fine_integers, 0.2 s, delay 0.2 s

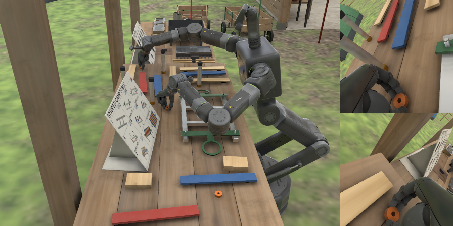R 692 -473 821, 0 0 -100, 33 -94 0, 20, tips 15 28 124, 23 64 125, 6 63 125, -10 40 59, -21 40 54. L 529 100 820, 0 0 -100, -62 78 0, 21, tips 16 -29 124, 23 -65 125, 7 -64 125, -10 -41 58, -21 -40 53. Base. Camera 540 1693 1717, -1 -86 -51, -100 2 -1
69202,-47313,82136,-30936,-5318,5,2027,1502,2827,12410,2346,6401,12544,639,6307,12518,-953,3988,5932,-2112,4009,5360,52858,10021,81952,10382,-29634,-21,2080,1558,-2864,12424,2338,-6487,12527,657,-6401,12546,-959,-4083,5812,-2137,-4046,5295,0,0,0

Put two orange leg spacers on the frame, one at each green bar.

66142,-40321,87809,-29491,-10750,7,530,1607,3659,12223,2264,5882,12414,628,5916,12387,-1003,4131,5656,-2126,4164,5155,51431,16080,84615,10368,-29579,145,620,1612,-3700,12189,2273,-6044,12421,557,-6001,12346,-1059,-4204,5569,-2128,-4125,5150,2,-2,0
